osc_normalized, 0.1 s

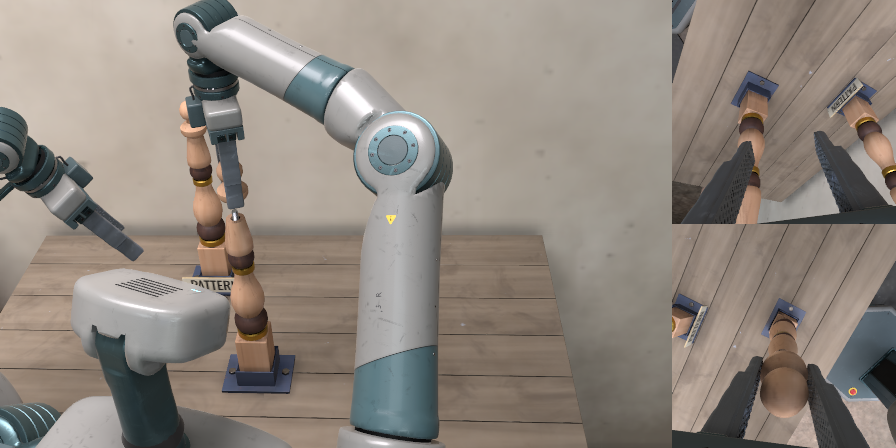R 522 134 396, 0 0 -100, -83 -56 0, 45. L 441 291 331, 41 -29 -87, 59 81 0, 64. Base. Camera -401 -395 1075, 76 30 -58, 33 -94 -5

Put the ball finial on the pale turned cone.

[-0.008, 0.005, -0.039, 0.000, 0.000, 0.000, 0.45, -0.003, 0.002, 0.001, 0.000, 0.000, 0.000, 0.00, 0.000, 0.000, 0.000]
